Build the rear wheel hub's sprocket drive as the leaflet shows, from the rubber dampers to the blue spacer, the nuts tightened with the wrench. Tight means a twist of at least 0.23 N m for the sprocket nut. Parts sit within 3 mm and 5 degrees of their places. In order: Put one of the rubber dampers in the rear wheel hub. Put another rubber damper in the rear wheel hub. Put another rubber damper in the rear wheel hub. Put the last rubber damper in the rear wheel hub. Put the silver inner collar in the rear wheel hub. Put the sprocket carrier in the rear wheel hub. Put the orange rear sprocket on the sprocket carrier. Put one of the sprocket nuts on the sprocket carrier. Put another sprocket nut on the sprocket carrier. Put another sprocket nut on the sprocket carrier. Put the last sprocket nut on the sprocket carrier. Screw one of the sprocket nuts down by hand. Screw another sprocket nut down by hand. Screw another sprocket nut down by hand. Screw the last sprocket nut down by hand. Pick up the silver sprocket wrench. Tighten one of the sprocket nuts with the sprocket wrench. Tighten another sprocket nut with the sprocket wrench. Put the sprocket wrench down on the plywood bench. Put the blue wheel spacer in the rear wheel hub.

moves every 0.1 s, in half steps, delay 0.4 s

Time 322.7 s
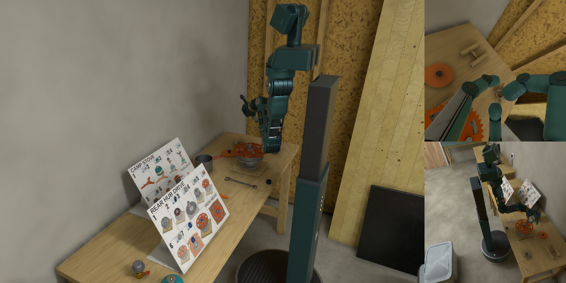C525 R556669716514550586598482494010t500500652i517510613m483510612e571678614

R485466511527478446500
R481468509526478444500
R478472504524476443500
R474476501522476442500
R473478500521476444500
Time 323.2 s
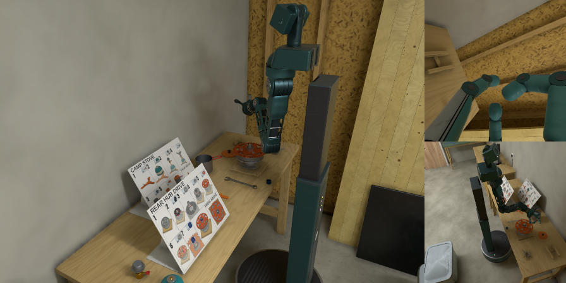C525 R555659721512517598577437501010t500500652i517510613m483510612e571678613

R470482498520476443500
R466488495520476443500
R468494494517476443500
R467500491515476442500
R467504491515476442500
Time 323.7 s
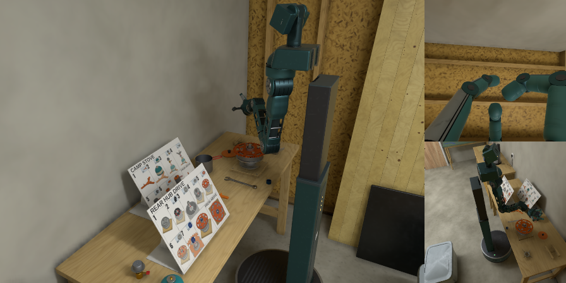C525 R548651722491493599533406497010t500500652i517510613m483510612e570678613

R468510489514476441500
R472514487511476441500
R475520484509476440500
R476524485509476440500
R482528484506476440500
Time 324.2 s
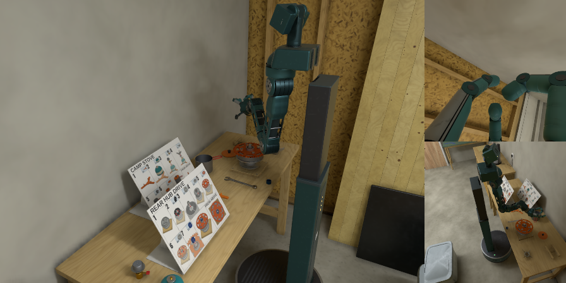C525 R538650720463491593481403483010t500500652i517510613m483510612e569679612

R486530485506478440500
R492532484505478439500
R496534482503478438500
R502534484502478440500
R507536483502478440500
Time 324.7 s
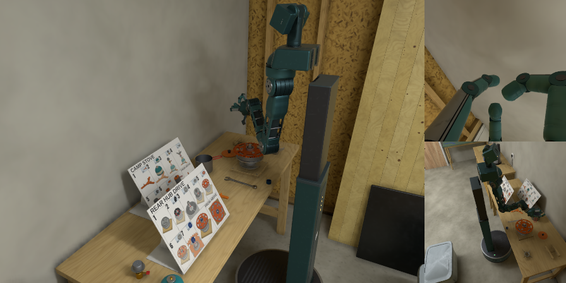C525 R532657715443511581437430466010t500500652i517510613m483510612e569679612

R513536482500480438500
R520536483499480437500
R525534483496480438500
R529530484495482439500
R533526485495484442500
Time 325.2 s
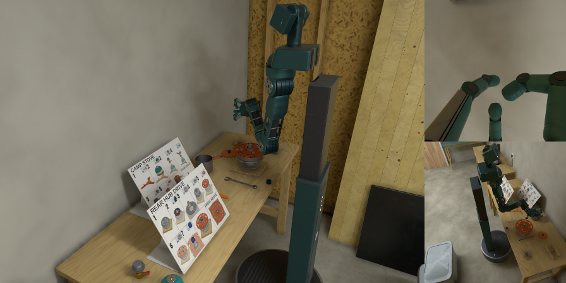C525 R532668710443544570418475449010t500500652i517510613m483510612e568679612

R533522485494484446500
R531516485493486455500
R528510488494490464500
R522506494496494472500
R515504496498496479500
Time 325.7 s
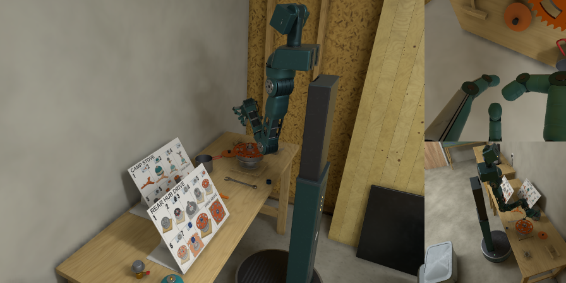C525 R541677706466573559426519435010t500500652i517510613m483510612e567679612

R507502498
R501500498500500497500
R501500498
R500500500
hold
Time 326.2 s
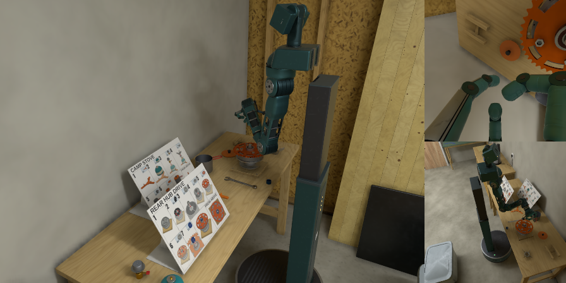C525 R547680703484583554439535429010t500500652i517510613m483510612e567679612

hold
R492508487501500496500
R486520472501500491500
R482538460508502486500
R478554452515502483500
R474562441515502479500
R473564436512502477500
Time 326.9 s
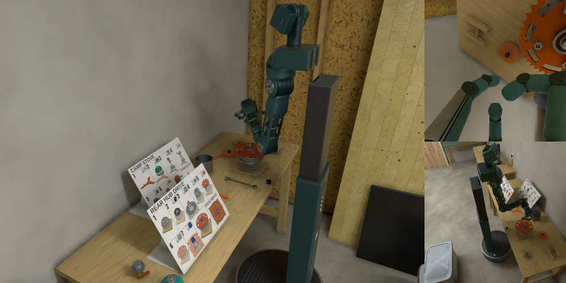C525 R546681701486583554440537429010t500500652i517510613m483510612e567679609

R473554436502502474500
R478544439490504473500
R480540446482504474500
R484538451476504478500
R488546462477504481500
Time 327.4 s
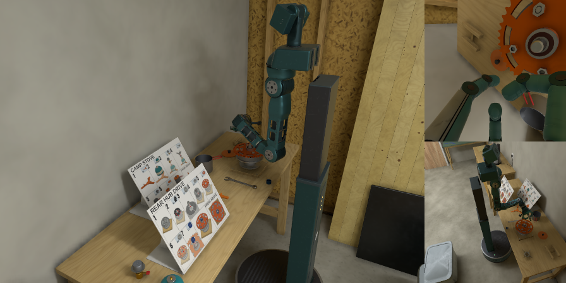C525 R540696686503578563448555435010t500500652i517510613m483510612e575680595

R493554473482504484500
R497548483489502492500
R499536492
R500520497
R500506500
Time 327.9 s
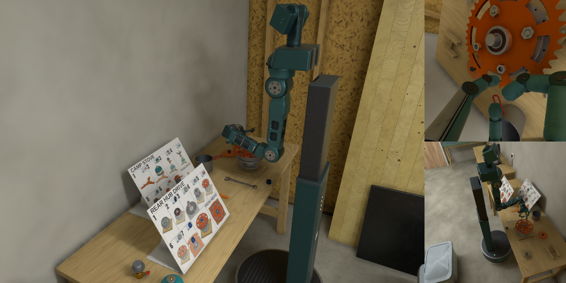C525 R536708673523584549457554428010t500500652i517510613m483510612e571680598

hold
hold
hold
hold
hold
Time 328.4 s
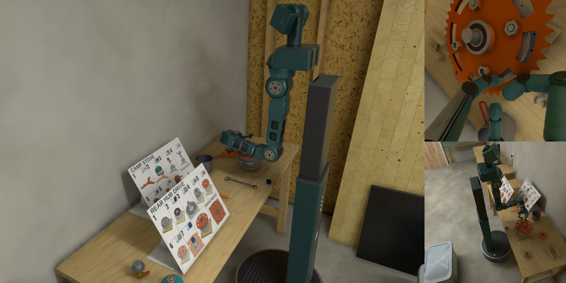C525 R536715671525585547458553426010t500500652i517510613m483510612e571680598

R501498498
hold
R500500500
hold
R503500502
R522496504
R537494510500500497500
R515496516
R482500521
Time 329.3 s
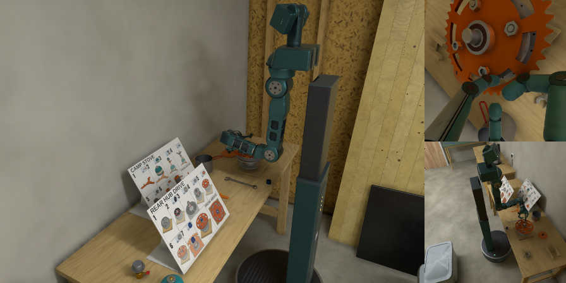C525 R536715671525585547458553426010t500500652i517510613m483510612e571680597

R461500523
R450500521
R473502490
R503502462t500497502
R539498474t500500501
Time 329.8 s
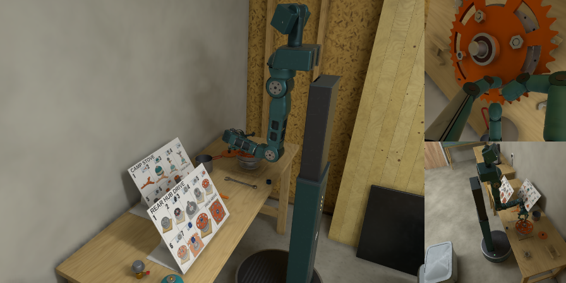C525 R538713674526585546459553426013t500505649i517510613m483510612e570680599

R556498504
R528500523
R483500527
R458500527
R444500523
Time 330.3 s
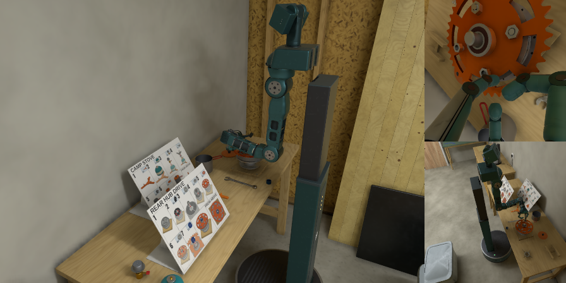C525 R541714672526585546459553426010t500500653i517510613m483510612e573680596

R446502500t500496502
R482506470t500494503
R528504478
R556496504
R534496518
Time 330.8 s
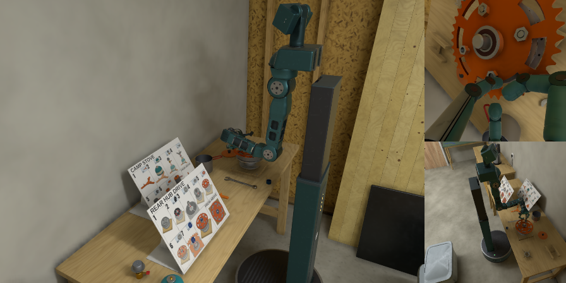C525 R535713674526585546459553426011t500501652i517510613m483510612e568680600

R488498523t500499500
R458502527
R445502524t500498501
R452502498
R493504463t500494504
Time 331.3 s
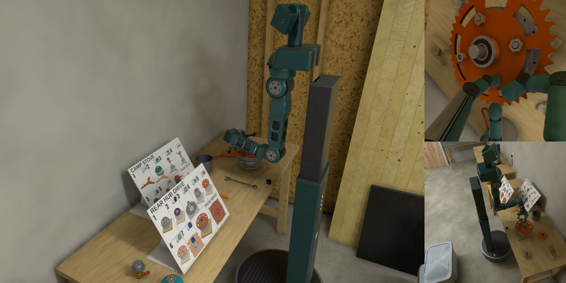C525 R541714673527585546459553426011t500502651i517510613m483510612e572680597

R534500473t500499501
R558496502
R530496520
R484500525
R458502527
